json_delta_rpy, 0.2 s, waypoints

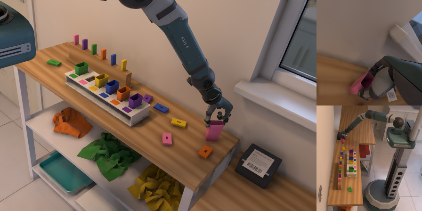R 657 -365 83, -1 -2 -100, 86 -52 0, 32, tips 15 14 125, 15 80 125, 6 44 66. Camera -194 -680 737, 67 46 -58, 64 -75 15

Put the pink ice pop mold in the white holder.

{"arm": {"position": {"x": -4.7, "y": 18.1, "z": 21.1}, "rotation": {"roll": -0.5, "pitch": 0.3, "yaw": 1.1}, "grip": 0.19, "thumb": {"thumb_x": -0.2, "thumb_y": 5.8, "thumb_z": -0.3}, "index": {"index_x": 0.5, "index_y": -5.4, "index_z": -0.4}, "middle": {"middle_x": 0.0, "middle_y": 0.0, "middle_z": -0.1}}}
